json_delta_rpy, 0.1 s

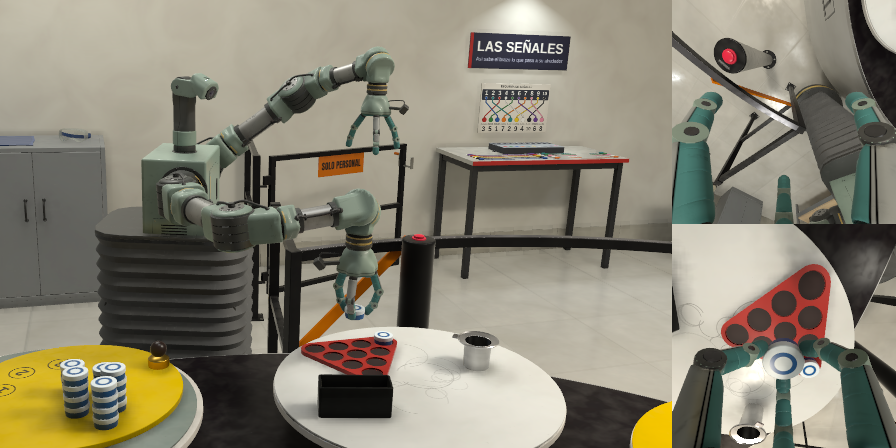R 493 -476 212, -1 1 -100, 26 96 0, 40, tips 0 -28 146, 24 14 145, -25 13 146. L 560 102 500, 0 0 -100, 0 -100 0, 142, tips 0 82 147, 71 -41 147, -71 -41 147. Base. Camera 394 -2067 837, 3 97 -26, 100 -2 4

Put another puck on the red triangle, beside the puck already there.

{"right": {"position": {"x": 17.2, "y": 7.0, "z": -10.7}, "grip": 0.18}, "left": {"position": {"x": 0.3, "y": 0.1, "z": 0.1}}}
